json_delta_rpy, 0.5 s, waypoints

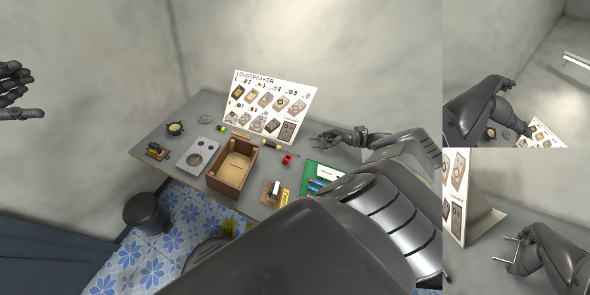R 256 -757 26, 38 48 -79, 79 -62 0, 35, tips 15 13 124, 15 82 125, 6 44 70, -10 40 62, -21 40 56. L 451 149 478, 18 -98 -7, -93 -14 -34, 96, tips 15 12 123, 21 -106 124, 4 -106 125, -13 -107 122, -28 -104 102. Base. Head -29 50. Camera 57 -40 616, 56 -31 -77, -49 -87 0

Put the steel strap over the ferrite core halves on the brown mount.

{"right": {"position": {"x": 18.8, "y": 43.6, "z": 76.5}, "rotation": {"roll": -7.9, "pitch": -0.7, "yaw": 7.1}, "grip": 0.21, "thumb": {"thumb_x": 1.2, "thumb_y": 21.7, "thumb_z": -2.9}, "index": {"index_x": 1.7, "index_y": -20.9, "index_z": -2.9}, "middle": {"middle_x": 0.0, "middle_y": 0.0, "middle_z": -5.9}, "ring": {"ring_x": 0.1, "ring_y": 0.9, "ring_z": -4.7}, "little": {"little_x": -0.3, "little_y": 1.1, "little_z": -4.1}}, "left": {"position": {"x": -0.2, "y": 0.3, "z": 0.0}, "rotation": {"roll": -0.1, "pitch": 0.0, "yaw": 0.0}}}
